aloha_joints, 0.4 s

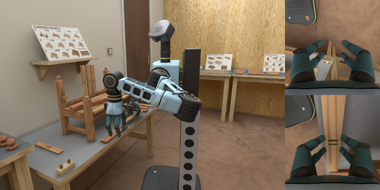R joints 13 70 -44 120 56 -76 62, 345 -300 52, 2 -1 -100, 96 -29 2, 33, tips 19 -23 130, 19 26 131, -19 26 131, -19 -24 131. L joints 110 130 -91 134 -89 110 95, 215 469 295, 0 0 -100, 0 100 0, 43, tips 18 30 131, 19 -30 131, -19 -30 131, -19 30 131. Torso joints 598. Base. Camera -45 1135 648, 20 -94 -27, -98 -20 -3
[1.928, 2.262, -1.583, 2.344, -1.548, 1.918, 1.662, 0.39, 0.018, 0.030, 0.131, 0.019, -0.030, 0.131, -0.019, -0.030, 0.131, -0.019, 0.030, 0.131, 0.226, 1.215, -0.766, 2.099, 0.972, -1.322, 1.074, 0.30, 0.019, -0.023, 0.130, 0.019, 0.026, 0.131, -0.019, 0.026, 0.131, -0.019, -0.024, 0.131, 0.598, 0.000, 0.000, 0.000]

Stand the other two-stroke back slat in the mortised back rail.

[1.928, 2.263, -1.584, 2.344, -1.549, 1.918, 1.661, 0.39, 0.018, 0.029, 0.131, 0.019, -0.030, 0.131, -0.019, -0.030, 0.131, -0.019, 0.029, 0.131, 0.313, 0.900, -0.876, 2.326, 0.565, -1.612, 1.507, 0.17, 0.019, -0.003, 0.122, 0.019, -0.006, 0.117, -0.019, -0.008, 0.117, -0.019, 0.007, 0.117, 0.598, 0.000, 0.000, 0.000]
